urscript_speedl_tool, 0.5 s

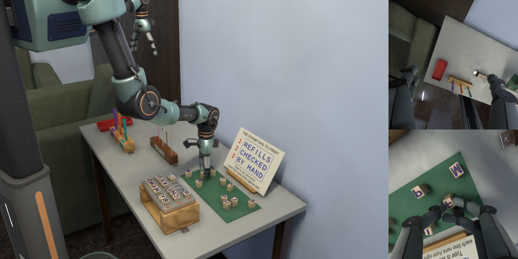R 38 701 1064, -1 100 0, -9 0 100, 1, tips 0 -20 146, 12 7 143, -12 -12 128. L -242 358 1582, 0 100 0, 78 0 -62, 126, tips 0 75 145, 12 -74 147, -12 -74 147. Base. Camera 733, 0 44 90, 100 1 0

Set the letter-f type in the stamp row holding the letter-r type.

speedl(in_tool([0.002, -0.001, -0.029, 0.00, 0.00, 0.00]), a=5) # right
rq_move(255) # right
set_thumb([0.000, 0.007, -0.002]) # right
set_index([0.000, 0.000, 0.000]) # right
set_middle([0.000, 0.000, 0.000]) # right
speedl(in_tool([0.000, 0.000, 0.000, 0.00, 0.00, 0.00]), a=5) # left
rq_move(0) # left
set_thumb([0.000, 0.000, 0.000]) # left
set_index([0.000, 0.000, 0.000]) # left
set_middle([0.000, 0.000, 0.000]) # left
set_base([0.000, 0.000, 0.000])
